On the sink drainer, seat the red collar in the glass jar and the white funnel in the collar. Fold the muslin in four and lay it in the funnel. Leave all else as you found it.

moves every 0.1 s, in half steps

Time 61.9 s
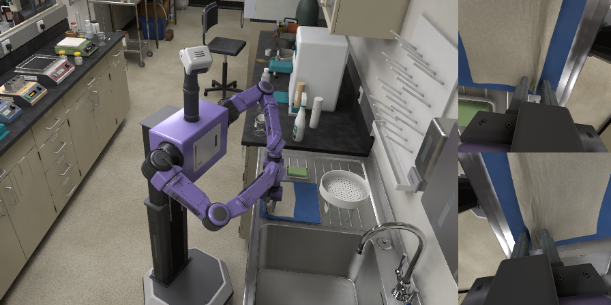C536 R553805565500600500599500488026e495759505 L560806617500600500401500513026e547722695

R498492500 L502492500
R498472500 L502474500
R496450494500500500505 L502456500500496500500
R479434467e496468458 L506448498500478500503
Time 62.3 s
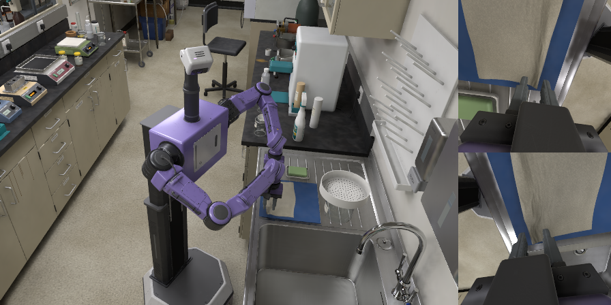C536 R553800565500600500599500488031e496756504 L560800617500600500401500512026e544725697

R458432436500500500508e477470431 L510452498500456500504
R440438406e452472404 L518466499500434502500
R430446387500500500507e436470395 L522482497500422502500
R423452379500498502500e420470393 L524492499500416502500
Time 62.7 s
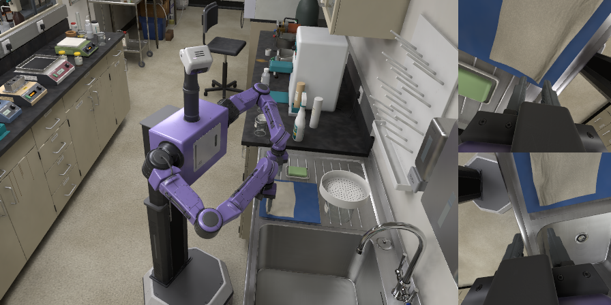C536 R542789548501600500599499488045e489751489 L563795617499600499404499471030e543726698

R423454379500498502507e410468400 L522494499500416500504
R421454381e401466410 L522494501500416500500
R423454381500500502506e393466420 L522494499500416500500
R426456387e393466432 L524496499500414502500
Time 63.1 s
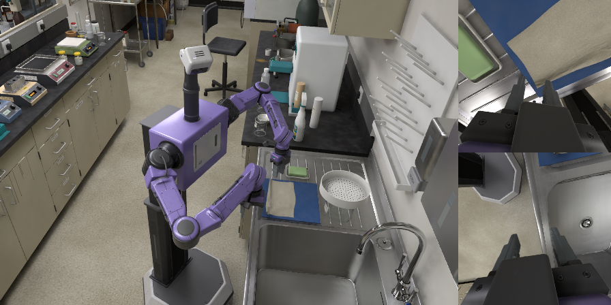C536 R529780527501600501599499488058e471746472 L568794617499600499432498427034e544724697

R434462397e398468446 L524494499500416502504
R449470420498498502500 L522494499500420500500
R464480445 L520496501500430500500
R479488469 L516498501500444500500
